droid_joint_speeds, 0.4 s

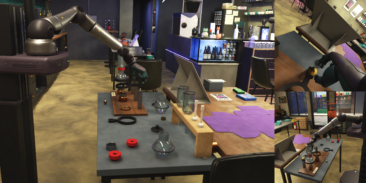R joints -78 76 -45 73 47 17 14, 502 485 152, 0 0 -100, 96 28 0, 30, tips 15 24 124, 23 69 125, 6 68 125, -10 40 66, -22 39 59. Torso joints 824. Base. Camera 598 -1229 544, -6 96 -26, 100 7 3

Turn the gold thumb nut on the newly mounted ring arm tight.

[-0.23, 0.09, -0.15, -0.06, -0.04, 0.14, 0.30, 0.67, 0.003, 0.002, 0.002, 0.003, 0.005, 0.001, 0.000, 0.000, 0.000, 0.000, 0.000, 0.000, 0.002, 0.002, 0.004, 0.000, -0.001, -0.001, 0.002]
